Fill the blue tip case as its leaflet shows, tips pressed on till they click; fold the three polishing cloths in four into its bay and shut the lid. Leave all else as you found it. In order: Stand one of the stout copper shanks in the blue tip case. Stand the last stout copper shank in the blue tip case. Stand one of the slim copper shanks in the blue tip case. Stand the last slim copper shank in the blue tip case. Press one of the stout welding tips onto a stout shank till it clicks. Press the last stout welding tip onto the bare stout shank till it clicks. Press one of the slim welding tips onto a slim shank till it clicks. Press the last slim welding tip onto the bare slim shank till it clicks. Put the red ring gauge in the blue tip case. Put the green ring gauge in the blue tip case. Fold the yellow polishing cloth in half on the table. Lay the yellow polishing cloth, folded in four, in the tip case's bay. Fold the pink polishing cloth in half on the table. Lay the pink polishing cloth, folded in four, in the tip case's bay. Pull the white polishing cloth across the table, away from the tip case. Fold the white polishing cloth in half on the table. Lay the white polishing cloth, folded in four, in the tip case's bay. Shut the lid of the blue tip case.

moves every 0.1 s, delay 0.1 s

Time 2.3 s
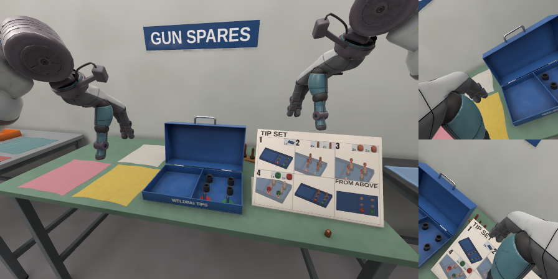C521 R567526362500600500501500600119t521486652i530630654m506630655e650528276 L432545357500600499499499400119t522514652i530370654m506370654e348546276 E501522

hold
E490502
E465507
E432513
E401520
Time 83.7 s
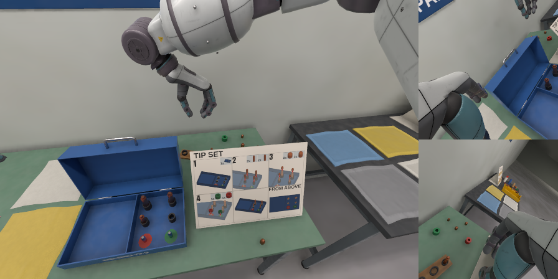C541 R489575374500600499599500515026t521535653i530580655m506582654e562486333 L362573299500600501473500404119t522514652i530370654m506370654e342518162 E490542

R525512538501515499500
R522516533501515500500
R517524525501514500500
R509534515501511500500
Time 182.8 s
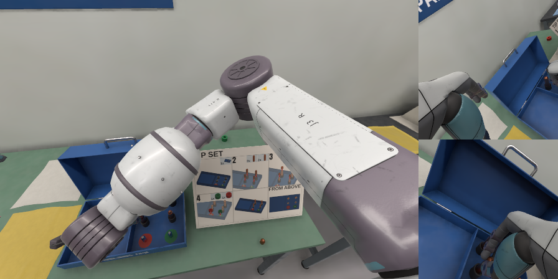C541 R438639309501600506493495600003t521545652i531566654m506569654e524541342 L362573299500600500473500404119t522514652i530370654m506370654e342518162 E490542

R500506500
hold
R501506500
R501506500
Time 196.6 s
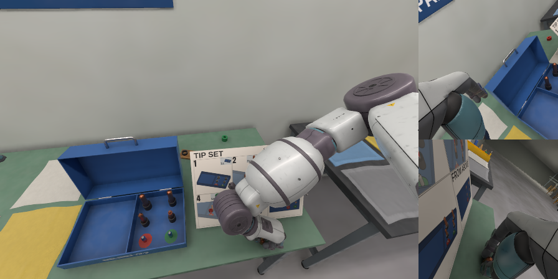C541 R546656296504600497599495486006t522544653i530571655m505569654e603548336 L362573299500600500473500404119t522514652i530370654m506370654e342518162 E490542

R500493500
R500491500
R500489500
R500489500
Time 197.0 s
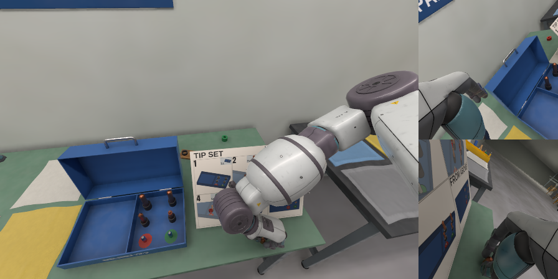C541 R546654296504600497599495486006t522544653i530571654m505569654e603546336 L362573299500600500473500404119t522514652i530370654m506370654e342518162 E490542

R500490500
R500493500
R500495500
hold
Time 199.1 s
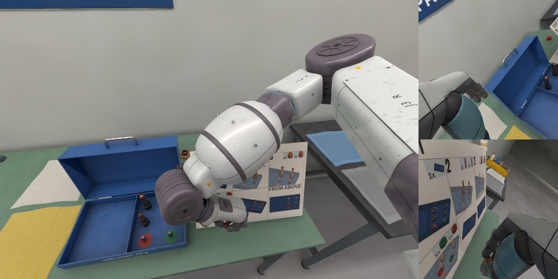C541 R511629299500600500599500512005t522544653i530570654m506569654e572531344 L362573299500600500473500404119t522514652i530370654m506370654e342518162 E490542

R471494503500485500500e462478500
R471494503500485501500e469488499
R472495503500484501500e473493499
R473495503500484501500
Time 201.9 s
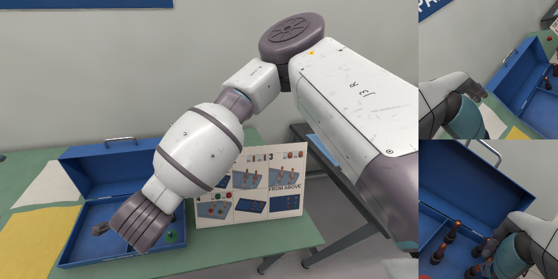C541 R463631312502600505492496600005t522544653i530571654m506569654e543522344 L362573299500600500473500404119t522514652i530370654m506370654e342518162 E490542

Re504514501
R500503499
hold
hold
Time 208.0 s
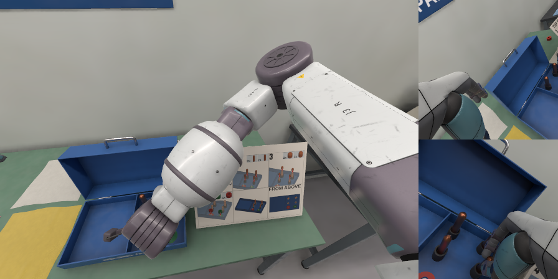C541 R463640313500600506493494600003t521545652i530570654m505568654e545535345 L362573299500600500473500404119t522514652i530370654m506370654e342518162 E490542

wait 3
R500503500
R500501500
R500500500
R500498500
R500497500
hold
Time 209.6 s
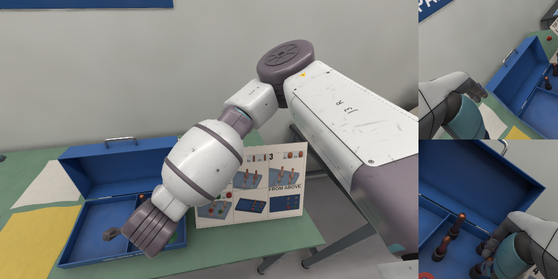C541 R463639313500600506493494600004t521545652i530570654m505568654e545534345 L362573299500600500473500404119t522514652i530370654m506370654e342518162 E490542

R500503500
R500503500
hold
hold
Rt501508498i499495499m501496499
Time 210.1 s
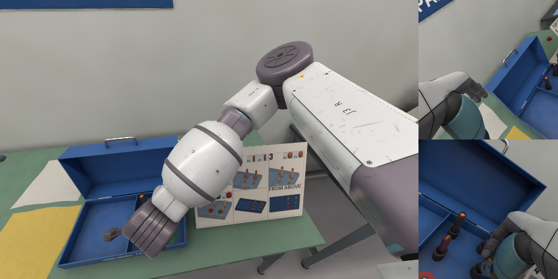C541 R463640313500600506493494600003t521545652i531569653m505568654e545535345 L362573299500600500473500404119t522514652i530370654m506370654e342518162 E490542

Rt500499500i500499500m500499500
Ri500501500m500501500
hold
Rt500500499i500501500m500502500
Rt500499500i500501500
Rt500495500i500505500m500506500
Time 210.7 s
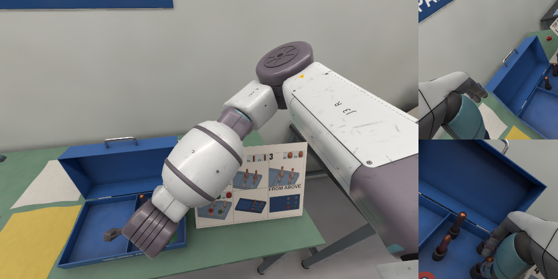C541 R463640313500600506493494600007t521543652i531571654m505570654e545535345 L362573299500600500473500404119t522514652i530370654m506370654e342518162 E490542

Rt500490501i500511500m500511500
Rt500490501i499511500m501512500
Rt500495501i499506501m501507500
hold
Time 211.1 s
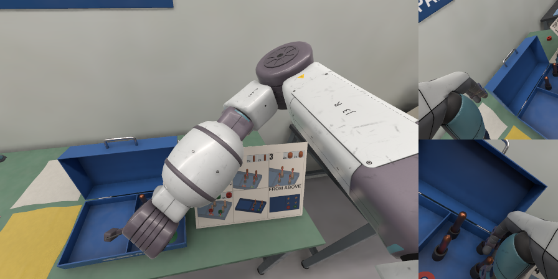C541 R463640313500600506493494600025t521535653i531580654m505580654e545535345 L362573299500600500473500404119t522514652i530370654m506370654e342518162 E490542

hold
hold
hold
R500495499t500498500i500503500m500502500
R501488499t500494500i500506500m500506500
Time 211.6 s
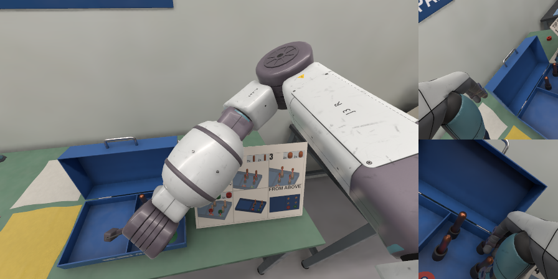C541 R463640312500600506493494600029t521533653i530582655m506583654e545534345 L362573299500600500473500404119t522514652i530370654m506370654e342518162 E490542

R501478498t500491500i500509500m500509500
R502469498499501500500t500491500i500509500m500508500
R505460500498504500500m500505500
R508455502498507500500
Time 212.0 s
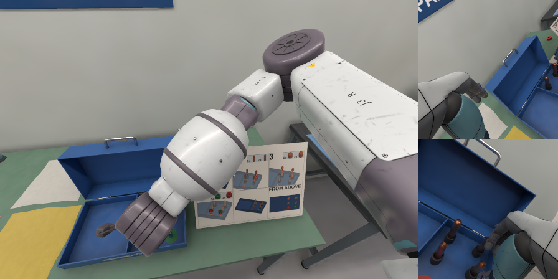C541 R465627312499600505495495600049t521523653i530593655m506592654e549526345 L362573299500600500473500404119t522514652i530370654m506370654e342518162 E490542

R509453503497509500500
R510454504497510500500
R512455508497512500500e522470494
R515457511498513500500e523472493
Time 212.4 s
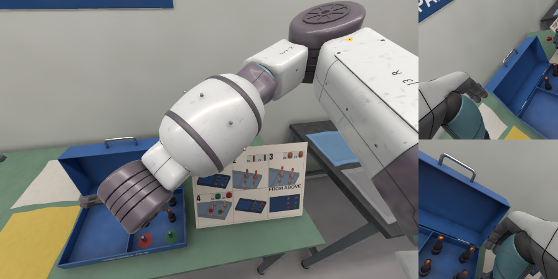C541 R468610313499600501507499600050t521523653i530594655m506593654e556518344 L362573299500600500473500404119t522514652i530370654m506370654e342518162 E490542

R518459515499515499500e521462489 Le500500501
R521461517499516499500e520455484
R521460519500517499500e522457484
R522461518500517499500e521455480
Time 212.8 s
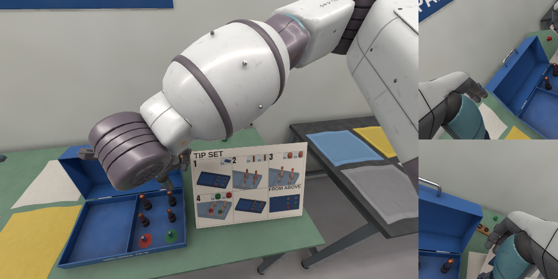C541 R477591321499600500532500595050t521523653i530594655m506593654e568499338 L362574299500600501473501404119t522514652i530370654m506370654e342518162 E490542

R522464519499517499500e521461480
R522465521500517499500e523472483
R525476525500517499500e524488489
R528485529500517499500e524494491
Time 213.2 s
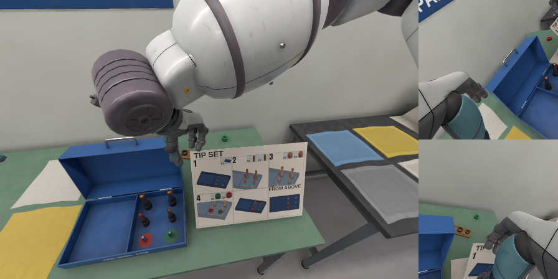C541 R487576329499600500554501584050t521523653i530594655m506593654e578487331 L362573299500600500473500404119t522514652i530370654m506370654e342518162 E490542

R529491532500518499500e520484487
R529493533500518499500e516484487
R528493532500518499500e517493491
R528495531500518500500e517500494
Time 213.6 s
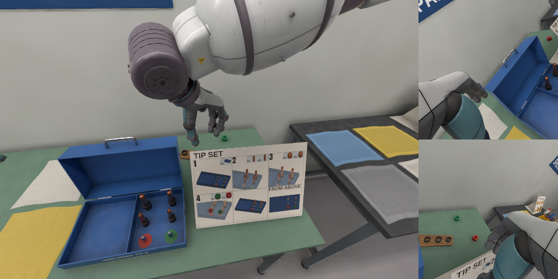C541 R498574341499600499572501569050t521523653i530594655m506593654e585483327 L362574299500600501473500404119t522514652i530370654m506370654e342518162 E490542

R529495532501518500500e517504496
R529494533501518499500e515504497
R529496532500518499500e513505498
R528495532500518499500
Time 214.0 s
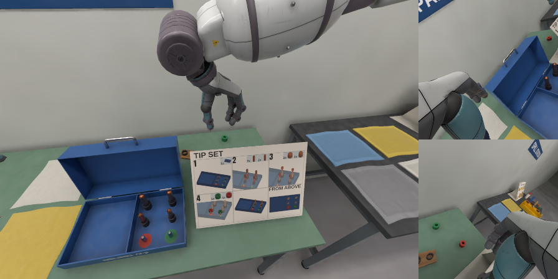C541 R510571355499600500588501548050t521523653i530594655m506593654e592484324 L362573299500600500473500404119t522514652i530370654m506370654e342518162 E490542

R528495531501518499500
R527498530501517499500
R526503528500517499500
R524508526500518500500
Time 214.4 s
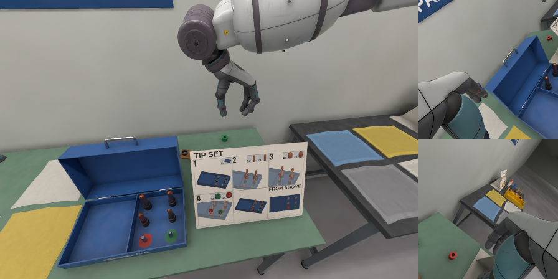C541 R522570368499600500597501523050t521523653i530594655m506593654e597487324 L362573299500600500473500404119t522514652i530370654m506370654e342518162 E490542

R522512525500518500500e502509504
R522513524500518499500e498508505
R522512524501518499500
R522512523501517499500
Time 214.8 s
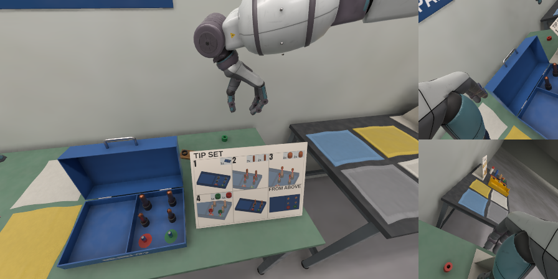C541 R531574379499600499600501496050t521523653i530594655m506593654e598491326 L362573299500600500473500404119t522514652i530370654m506370654e342518162 E490542

R522512524500517500500
R522513524500517500500
R520518521500517499500
R516522517500515499500
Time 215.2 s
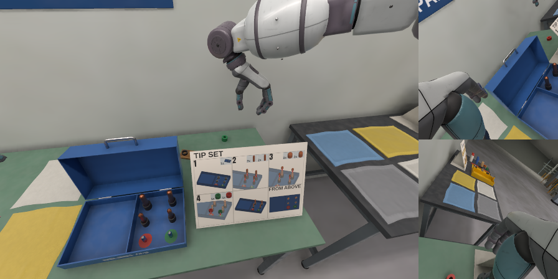C541 R540580389499600499596501471050t521523653i530594655m506593654e599497329 L362573299500600500473500404119t522514652i530370654m506370654e342518162 E490542

R509532509500512499500e493515509
R504540503499509498500
R501546500499508498500
R500549499499507499500
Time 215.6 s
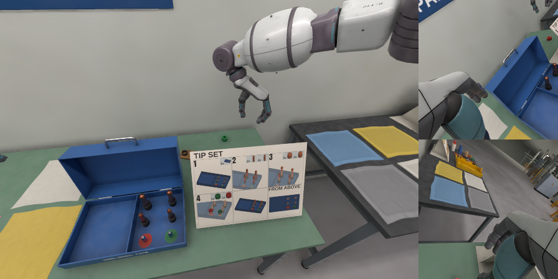C541 R544595392501600498589498455050t521523653i530594655m506593654e596504333 L362574299500600500473500404119t522514652i530370654m506370654e342518162 E490542

R500548498499507499500
R500547498499506499500
R501548497499504499500e491525509
R501547497e495527507
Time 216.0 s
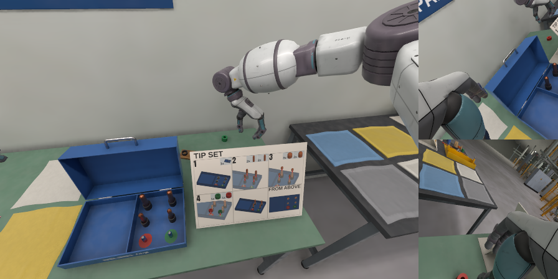C541 R544615392503600496585495447050t521523653i530594655m506593654e592516337 L362574299500600500473500404119t522514652i530370654m506370654e342518162 E490542

R501543497e499528505
R501535499
R501526498
R500516499
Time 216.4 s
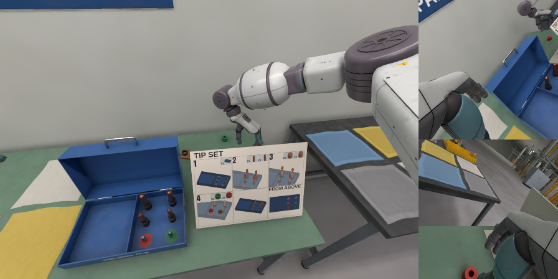C541 R545632390503600495584495446050t521523653i530594655m506593654e591527340 L362574299500600500473500404119t522514652i530370654m506370654e342518162 E490542

R499507499
hold
R500499500
hold
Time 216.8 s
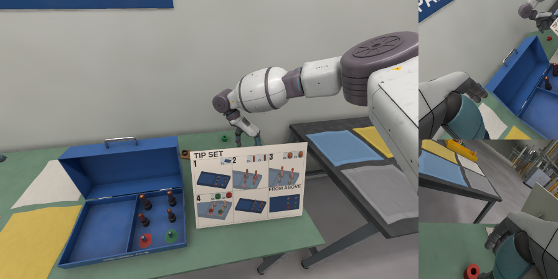C541 R545635390503600496584495446050t521523653i530594655m506593654e590529340 L362574299500600500473500404119t522514652i530370654m506370654e342518162 E490542

R500501500
R500509500
R500517500
R501521499
R500521499
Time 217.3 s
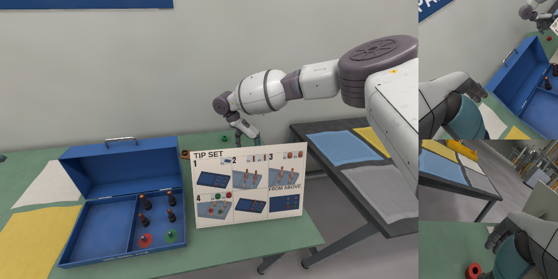C541 R545639390503600495584495446050t521523653i530594655m506593654e590532341 L362574299500600500473500404119t522514652i530370654m506370654e342518162 E490542

R500521499
R500519500
R501512500
hold
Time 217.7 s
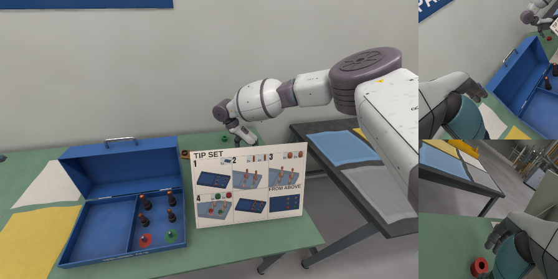C541 R545647390503600495584495446050t521523653i530594655m506593654e588537341 L362574299500600500473500404119t522514652i530370654m506370654e342518162 E490542

hold
hold
R500501500
R500504500
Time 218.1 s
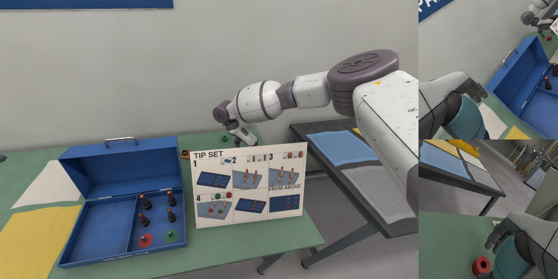C541 R545648390503600495584495446050t521523653i530594655m506593654e588538341 L362574299500600500473500404119t522514652i530370654m506370654e342518162 E490542

R500506500
R500506500
R500506500500501499500
R500506499
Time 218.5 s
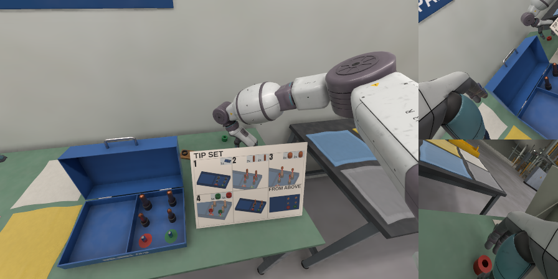C541 R545650390503600495584495446050t521523653i530594655m506593654e588539341 L362574299500600500473500404119t522514652i530370654m506370654e342518162 E490542

R499506499
R499505500
R500505500
R500506500e497500501
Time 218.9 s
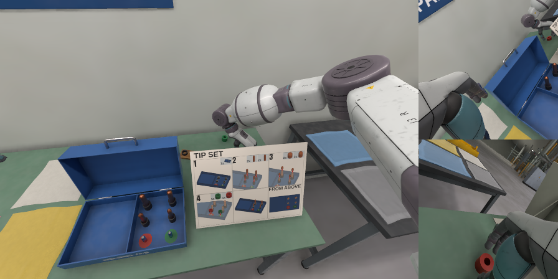C541 R545653390503600495584495446050t521523653i530594655m506593654e586541342 L362574299500600500473500404119t522514652i530370654m506370654e342518162 E490542

R500506500
R499506500
hold
R500502500
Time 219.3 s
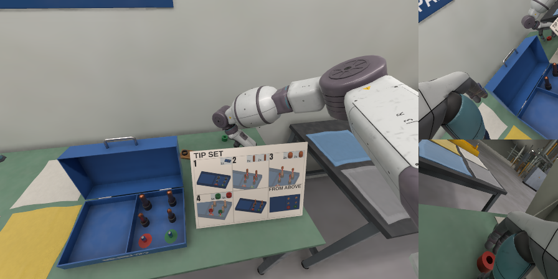C541 R545655390503600495584495446050t521523653i530594655m506593654e585541342 L362573299500600500473500404119t522514652i530370654m506370654e342518162 E490542

hold
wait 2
Rt500506500i500496500m500497500
Rt500508500i500494500m500495500
Ri500494500
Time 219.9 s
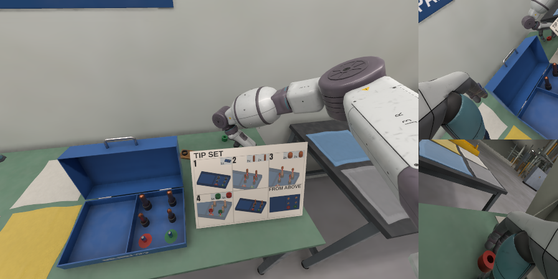C541 R545655390503600495584495446049t521524653i530593655m506593654e585541342 L362573299500600500473500404119t522514652i530370654m506370654e342518162 E490542

Rt500505500i500494500m500495500
Rt500504500i500494500m500495500
Rt500504500i500494500m500495500
Rt500505500i500497500m500495500
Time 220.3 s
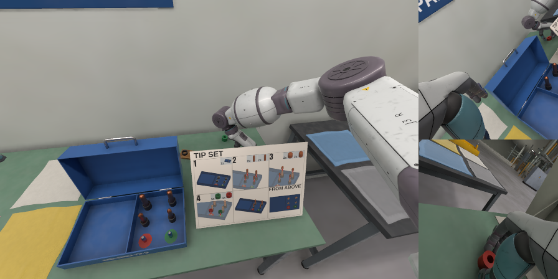C541 R545655390503600495584495446034t521531654i530585655m506586654e585541342 L362573299500600500473500404119t522514652i530370654m506370654e342518162 E490542

Rt500500499i500499499m500495500
Rm500495500
Rt501505499i500495499m500500499
Rt501512498i500492499m500500499
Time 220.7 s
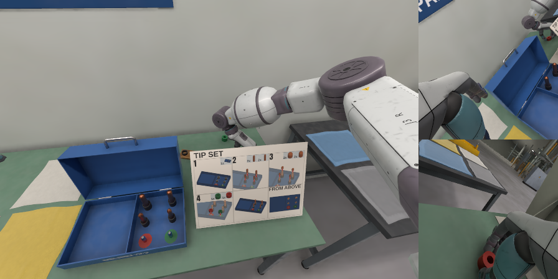C541 R545655390503600495584495446030t521532653i530583654m506581655e585541342 L362573299500600500473500404119t522514652i530370654m506370654e342518162 E490542

Rt501514498i500492499m500499499
Rt501512497
Rt501511498m500497499
Rt501510498
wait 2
R500496500
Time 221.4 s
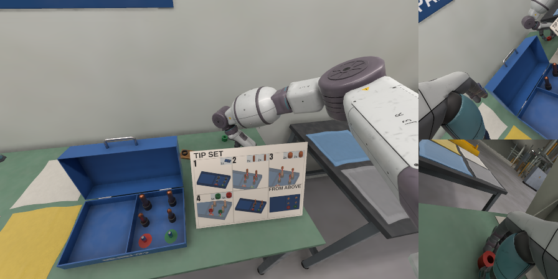C541 R545655390504600495584495446027t521534653i530582655m506582654e585541342 L362573299500600500473500404119t522514652i530370654m506370654e342518162 E490542

R500490500
R500478500
R500468500
R500460500t501511497i499491498
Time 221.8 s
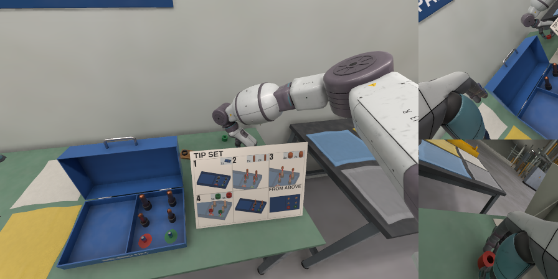C541 R545647390503600496584495446027t521534653i530582655m506582654e588536341 L362573299500600500473500404119t522514652i530370654m506370654e342518162 E490542

R500457501t501513497
R499455501t501514497i499490497m500496499e507473495
R499455502i500489497e505473495
R499454502e506474494
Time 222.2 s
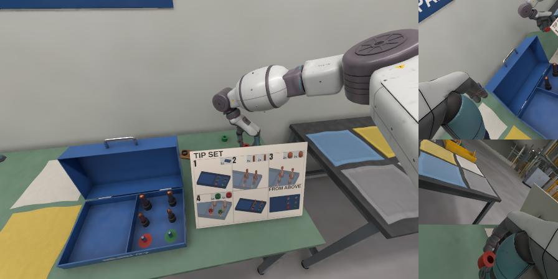C541 R544631390503600496584495446027t521534653i530582655m506582654e591529340 L362573299500600500473500404119t522514652i530370654m506370654e342518162 E490542

R499455501500500500500t502515496e506476494
R499455501500498500500e505476494
R499454501500497500500
R498455500501495501500
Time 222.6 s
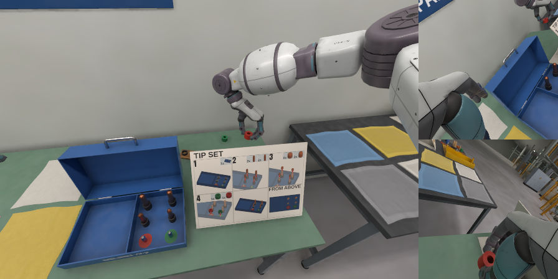C541 R544612391503600497585496447026t521535653i530582655m506581654e593518337 L362574299500600500473500404119t522514652i530370654m506370654e342518162 E490542

R497454500501494501500
R497454499501494501500
R497455499501494501500e505475490
R497456498501494501500e504473489
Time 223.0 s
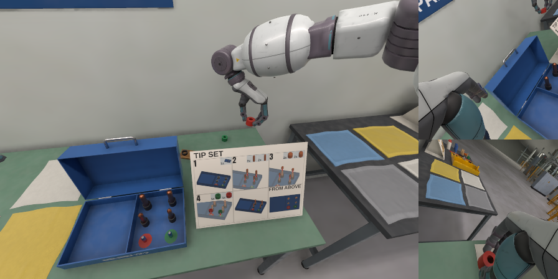C541 R543590390501600499590498455026t521535653i530582655m506582654e597505332 L362573299500600500473500404119t522514652i530370654m506370654e342518162 E490542

R495459496501493501500e501470488
R489467488501490501500e497466487
R482476480500488500500e496473490
R476483472500486500500e497480492
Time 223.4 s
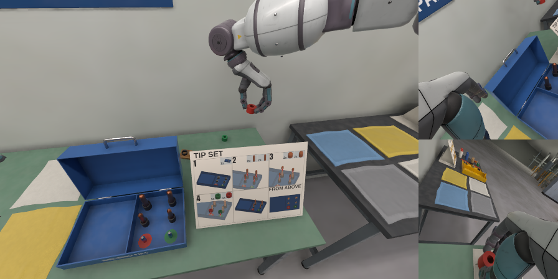C541 R539577387500600501594500466026t521535653i530582655m506582654e597495328 L362573299500600500473500404119t522514652i530370654m506370654e342518162 E490542

R473490468500485500500
R472492466500484500500
R471491466499483500500
R471492466499483500500
